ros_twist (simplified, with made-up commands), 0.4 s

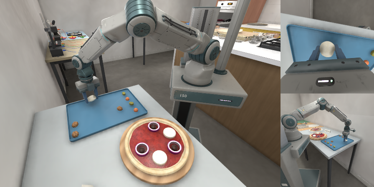R 237 -567 840, 0 -1 -100, -82 57 -1, 49. Base. Camera 771 -159 1285, -81 -19 -56, -22 98 -1

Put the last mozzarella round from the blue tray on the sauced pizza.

twist: {linear: {x: 0.085, y: 0.161, z: 0.100}, angular: {x: 0.01, y: 0.01, z: 0.21}}
gripper: {position: 0.049}
cmd_vel: {linear: {x: 0.000, y: 0.000}, angular: {z: 0.000}}
